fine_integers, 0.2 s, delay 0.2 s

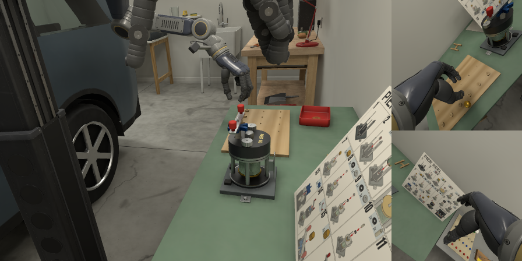R 369 -392 1248, 0 0 -100, 100 0 0, 96, tips 15 -12 123, 21 106 124, 4 106 125, -13 107 122, -28 104 102. L 420 252 991, 1 -1 -100, -86 51 -1, 28, tips 15 -25 125, 24 -68 125, 6 -69 126, -10 -40 66, -21 -39 60. Base. Camera 387 -644 1288, -11 90 -42, 99 8 -8
36861,-39215,124811,-22188,-22192,12,9600,1493,-1203,12306,2112,10564,12424,394,10632,12532,-1255,10668,12163,-2816,10435,10223,42029,25240,99086,-15486,27274,-182,2835,1496,-2510,12476,2379,-6817,12534,611,-6874,12584,-978,-4019,6621,-2141,-3873,5986,0,0,0

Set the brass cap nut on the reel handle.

36874,-39212,124804,-22189,-22193,7,9600,1492,-1201,12307,2112,10562,12425,393,10631,12533,-1256,10666,12164,-2816,10434,10224,41957,30555,91884,-17064,26372,-97,2857,1421,-2509,12477,2373,-6856,12534,613,-6879,12580,-983,-4010,6566,-2121,-3877,5995,-2,5,0
